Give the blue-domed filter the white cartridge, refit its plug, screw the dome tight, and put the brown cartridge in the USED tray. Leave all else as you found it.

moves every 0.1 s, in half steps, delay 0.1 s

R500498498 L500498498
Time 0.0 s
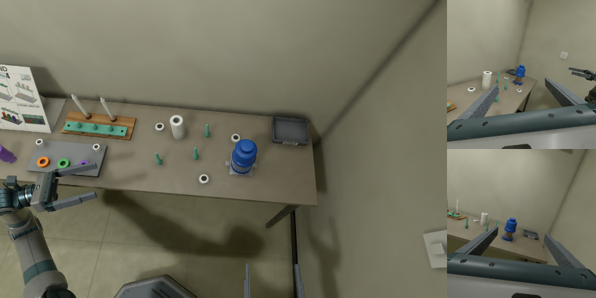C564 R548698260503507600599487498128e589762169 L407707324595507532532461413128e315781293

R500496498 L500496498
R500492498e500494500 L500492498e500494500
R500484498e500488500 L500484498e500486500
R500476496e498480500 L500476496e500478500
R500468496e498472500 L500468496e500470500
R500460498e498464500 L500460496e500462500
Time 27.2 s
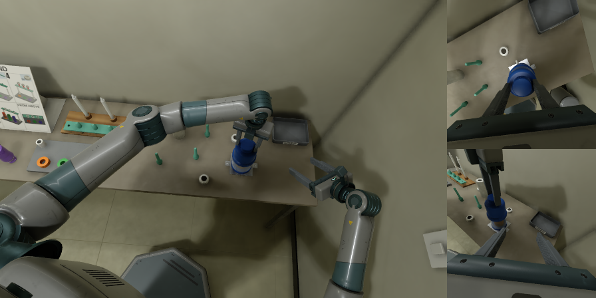C564 R585712344465564568589500545083e584697221 L536720366500600500590501456062e453664351

L496498498500632498500
L496498498500632498500e502488504
L496496500500632500500
L496498498500632500500
L498498498500632500500
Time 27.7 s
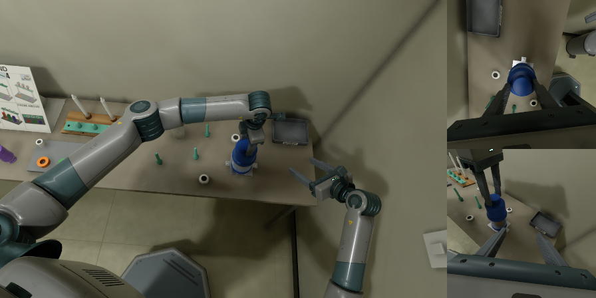C564 R585712344465564568589500546083e584697221 L536720366500600501512501401062e452660353

L498498498500632500500
L498496500500630500500
L496498498500630500500
L496498498500632500500e506490499
L496498498500632500500
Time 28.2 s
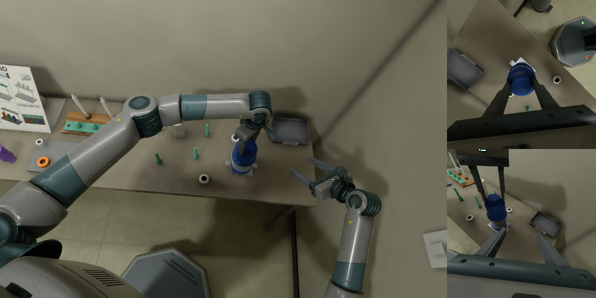C564 R585712344465564568589500545083e584697221 L536720366500600500424500435062e451656354

L496496498500632500500
L496498498500632500500
L498498498500632500500
L498498500500632500500
L496496498500630500500
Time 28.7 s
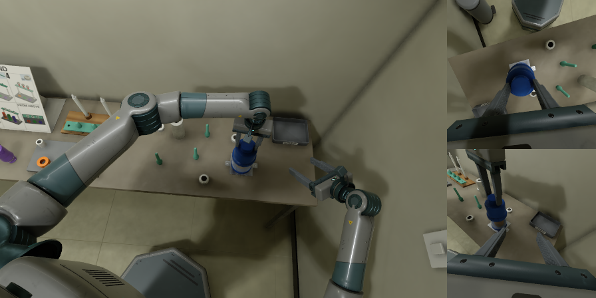C564 R585712344465564568589500546083e584697221 L536720366500600500404500528062e451654355

L496496498500628500500e508494497
L496498498500610500500
L498498498500588500500
L498498500500554500500
hold
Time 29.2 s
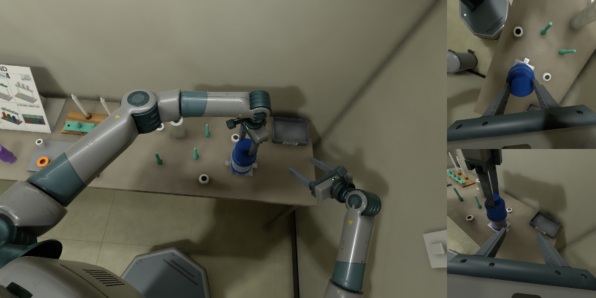C564 R585712344465564568589500545083e584697221 L536720366500600500455500590062e451652355

hold
L496498498
hold
L496498498500500500460
L496498498500500500460
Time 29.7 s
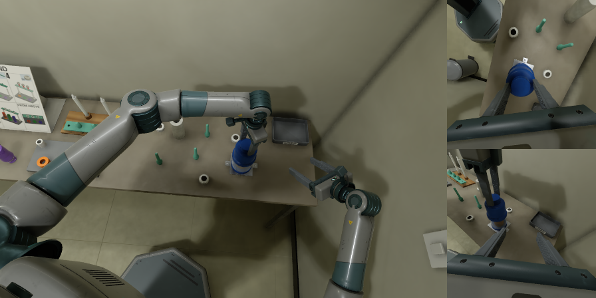C564 R585712344465564568589500545083e584697221 L536720366500600500461500592057e451651355

L494498503502500500460
L494498503502500500490
L494498503502498500490
L494498503502488500490
L494498503502474500500
L494498503502450500500
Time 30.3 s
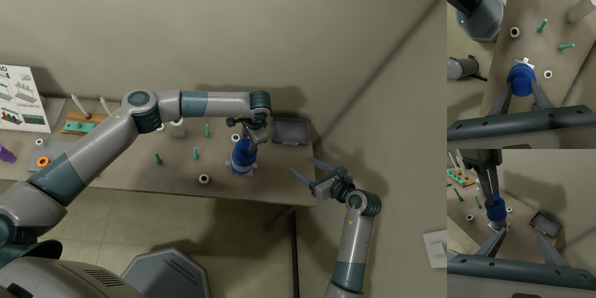C564 R585712344465564568589500545083e584697221 L537720366500600499459501591049e451652355

L494498503502428500500
L494496503502404500500
L494496503500386500500
L494496503500374500500e509516493
L494494503500370502500
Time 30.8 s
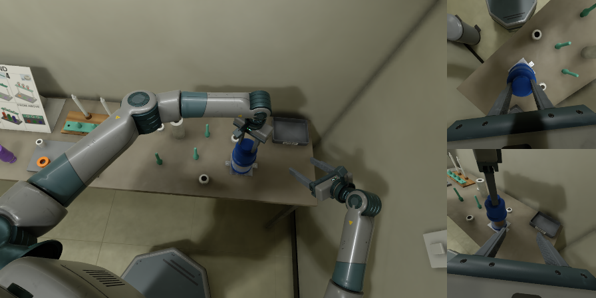C564 R585712344465564568589500545083e584697221 L537720366501600500413501550049e451652355

L494494503500370502500
L494494503500370500500
L494492503500370502500
L494492503500370502500
L494492503500370502500
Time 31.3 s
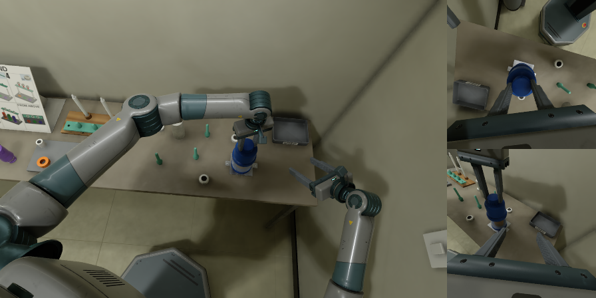C564 R585712344465564568589500545083e584697221 L537720365501600500410500457049e451655355

L494490503500370502500
L492490503500370500500e511516491
L492490503500370500500
L492490503500368500500
L492490503498368500500
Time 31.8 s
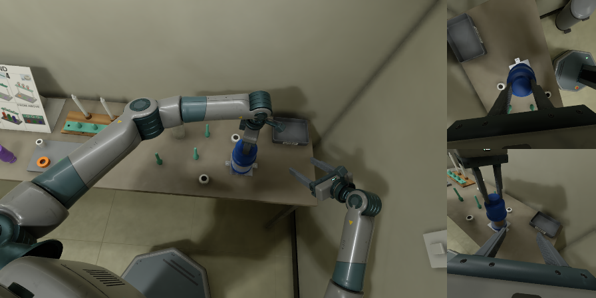C564 R585712344465564568589500545083e584697221 L537720366500600500483501401049e451658354

L492490503498370500500
L492490503498370500500
L492490503498370500500
L494490501498370500500
L494490501498370500500
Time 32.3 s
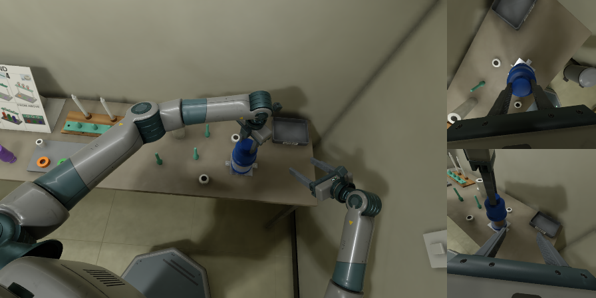C564 R585712344465564568589500545083e584697221 L537720366500600501571501430049e452661353

L494490501500370498500e511518489
L494490501500368498500e511522487
L494490501500368498500
L494490501500370498500
L494490501500370498500
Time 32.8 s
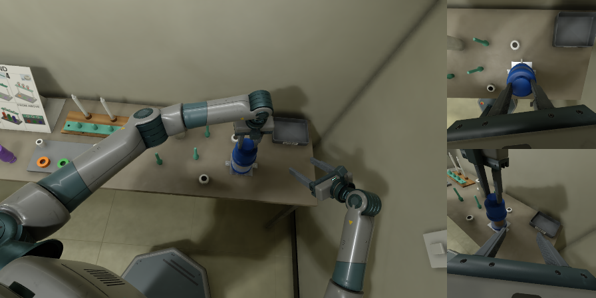C564 R585712344465564568589500546083e584697221 L537720366499600500598501519049e453666351

L494490501500370498500
L494490501500372498500
L494490503502390498500
L496494500502412500500
L498496500500448502500
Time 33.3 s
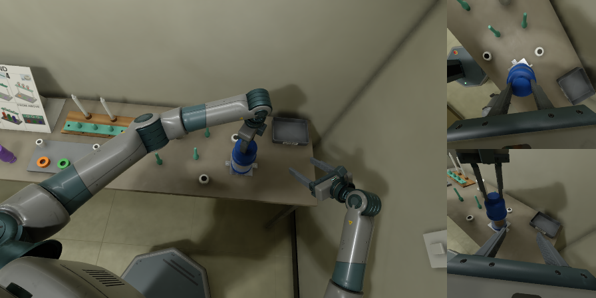C564 R585712344465564568589500546083e584697221 L536719366501600500545500589049e454670349

L500498498500474500500
L498498498
hold
hold
L496472498500502500500
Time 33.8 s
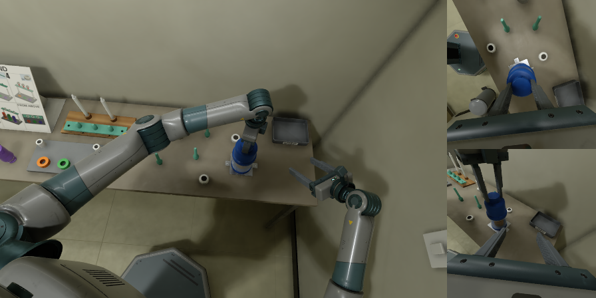C564 R585712344465564568589500546083e584697221 L536718366500600500529500596049e455670348

L498444498
L505408493500504500500
L512392481500504500500e527424506
L536404457500506500500e540414495
L558434431500506500500e558426475
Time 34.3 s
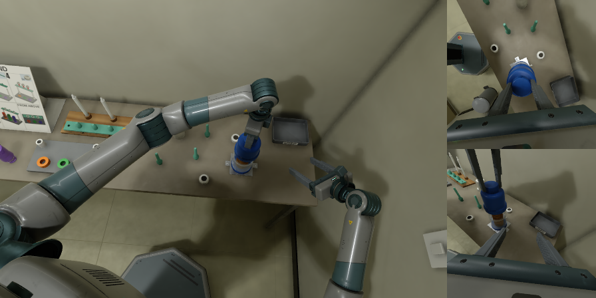C564 R585712344465564568589500546083e584697221 L538704364500600500531500595049e457663349

L579474411500506500500
L586504406500506500500
L582538410
L571564421500506498500
L549594441500506498500
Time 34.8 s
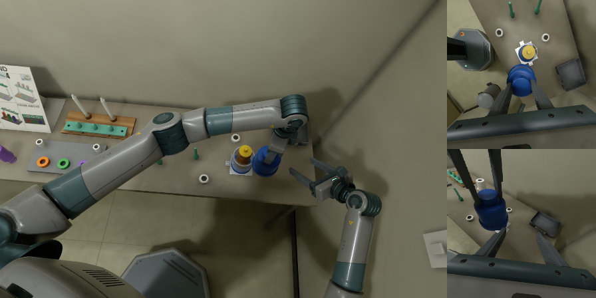C564 R585712344465564568589500545083e584697221 L555702346499600500535500594049e471653340

L529614463500506498500
L511624483500504498500
L501624492500504498500
L498610498502504498500
L498594498502504500500
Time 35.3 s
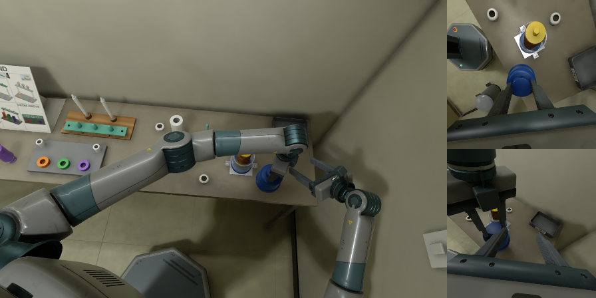C564 R585712344465564568589500546083e584697221 L561728340500600500539500592049e476664331

L498570498
L496552498500502500500
L496536498
L496526498
L496514498
